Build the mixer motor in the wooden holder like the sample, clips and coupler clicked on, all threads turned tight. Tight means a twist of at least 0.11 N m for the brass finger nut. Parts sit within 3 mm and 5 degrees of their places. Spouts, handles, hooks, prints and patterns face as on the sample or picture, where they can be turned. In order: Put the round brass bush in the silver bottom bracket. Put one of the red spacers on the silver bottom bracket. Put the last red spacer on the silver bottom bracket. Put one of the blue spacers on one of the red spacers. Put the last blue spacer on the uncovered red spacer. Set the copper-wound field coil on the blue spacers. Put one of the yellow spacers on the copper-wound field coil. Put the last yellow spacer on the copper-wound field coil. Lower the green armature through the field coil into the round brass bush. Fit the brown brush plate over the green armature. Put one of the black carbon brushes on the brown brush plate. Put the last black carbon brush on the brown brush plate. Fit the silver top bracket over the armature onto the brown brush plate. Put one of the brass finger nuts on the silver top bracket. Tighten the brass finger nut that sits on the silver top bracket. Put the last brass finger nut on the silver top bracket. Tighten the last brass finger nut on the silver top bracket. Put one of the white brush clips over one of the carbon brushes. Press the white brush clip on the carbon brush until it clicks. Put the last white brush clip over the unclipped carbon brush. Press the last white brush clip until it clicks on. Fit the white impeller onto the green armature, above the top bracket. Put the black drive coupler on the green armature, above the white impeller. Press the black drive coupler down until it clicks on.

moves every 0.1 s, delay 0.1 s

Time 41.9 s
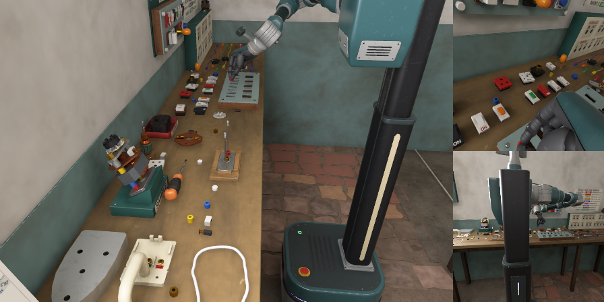C531 R502610577465592484453497588000t515539623i517554623m506545563r490543556l478542551e570545634

R499493448499495500500
R499493448500495500500
R499493448500494500500e440498451
R499493448500494500500e440484445
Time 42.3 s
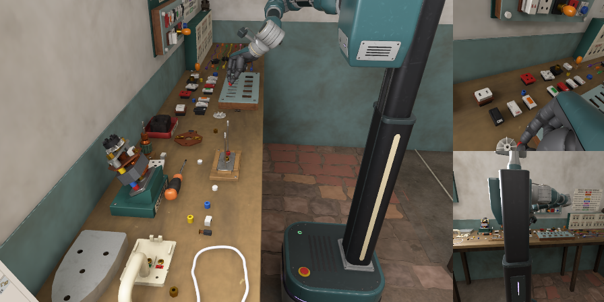C531 R502607554467592482447498585000t515539623i517554623m506545563r490543556l478542551e550548622

R499492449500495500500e443474437
R499492449500496500500
R499492449499495500500
R499493449499495500500
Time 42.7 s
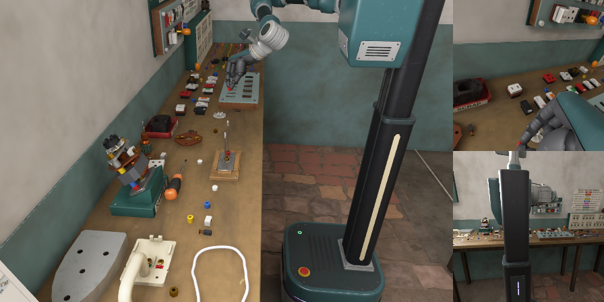C531 R501603531468593480441497581000t515539623i517554623m506545563r490543556l478542551e529540602

R499492449500495500500
R499492449500495500500
R499493453499495500500
R500494459499496500500
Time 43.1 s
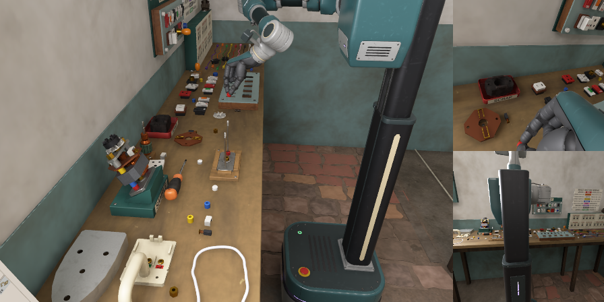C531 R500599508470593477435498576000t515539623i517553623m506545563r490543556l478542551e519541581

R500496470500497500500
R500497481500498500500
R501499492
hold
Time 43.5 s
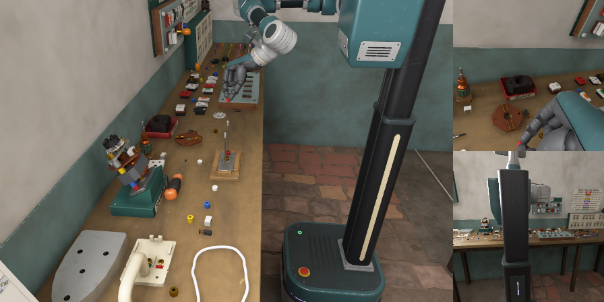C531 R499597493471593476432498573000t515539623i517553623m506545563r490543556l478542551e516541568

hold
hold
hold
R500501502
R501502503
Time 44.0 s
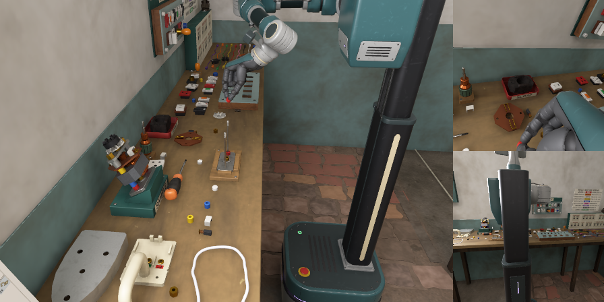C531 R499597493471593476432498573000t515539623i517553623m506545563r490543556l478542551e516541568

R501502503
hold
Re497466479
hold
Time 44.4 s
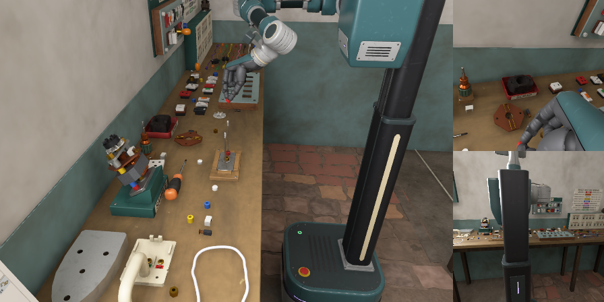C531 R499598493471593476432498573000t515539623i517553623m506545563r490543556l478542551e516541568

B500502500
B500511500
B499524500
B498538500
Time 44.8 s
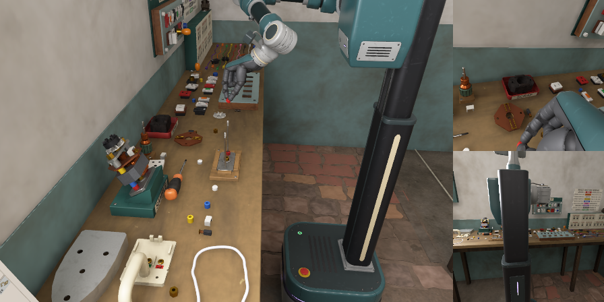C531 R499597492471593475432498573000t515539623i517553623m506545563r490543556l478542551e516532565

B498547501
B498551501
B499547501
B499538500
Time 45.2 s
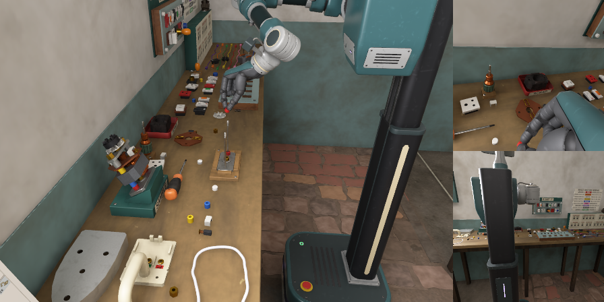C531 R498598472472593476431498573000t515539623i517553623m506545563r490543556l478542551e514532545

B499523500
hold
hold
hold
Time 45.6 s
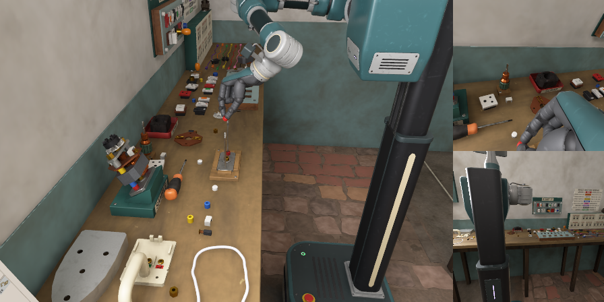C531 R497598460472593475431498573000t515539623i517553623m506545563r490543556l478542551e513532531

hold
hold
hold
hold
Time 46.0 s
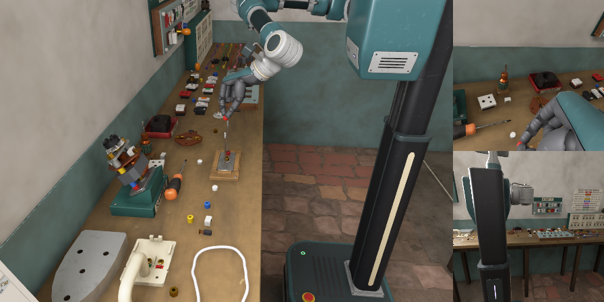C531 R497598462472593475431498573000t515539623i517553623m506545563r490543556l478542551e513532531

hold
hold
R501502499
R500505498
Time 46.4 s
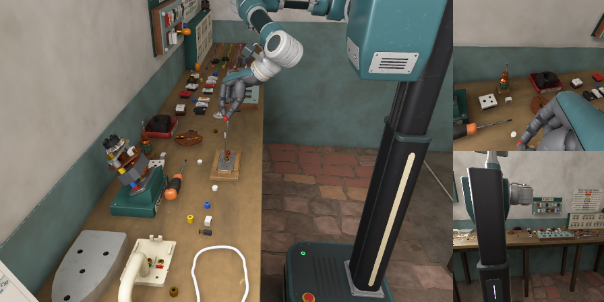C531 R497598462472593475431498573000t515539623i517553623m506545563r490543556l478542551e513532531

R500507498
R500507499
R500507499
R500507498
